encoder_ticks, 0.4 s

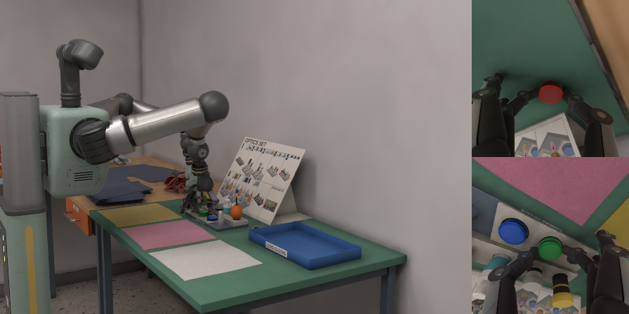R joints 110 24 -115 112 -61 3 53, 504 -58 37, 14 11 -98, -57 82 1, 35, tips 0 -27 145, 23 79 145, 0 25 146, -23 79 144. L joints 104 35 -115 91 -63 9 15, 609 189 18, 12 -12 -99, 68 74 0, 35, tips 0 28 145, 23 -81 144, 0 -24 146, -23 -78 145. Torso joints 625. Base. Camera -375 -1784 566, 50 85 -17, 86 -51 0
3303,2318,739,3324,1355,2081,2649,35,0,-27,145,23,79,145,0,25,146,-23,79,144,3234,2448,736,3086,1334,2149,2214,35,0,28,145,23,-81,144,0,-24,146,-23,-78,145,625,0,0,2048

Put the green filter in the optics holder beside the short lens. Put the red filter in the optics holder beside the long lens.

3297,2316,737,3320,1358,2077,2647,20,0,-19,142,23,79,145,0,12,143,-23,78,145,3234,2447,736,3086,1334,2150,2213,19,0,19,142,23,-80,144,0,-12,143,-23,-77,145,625,0,0,2048
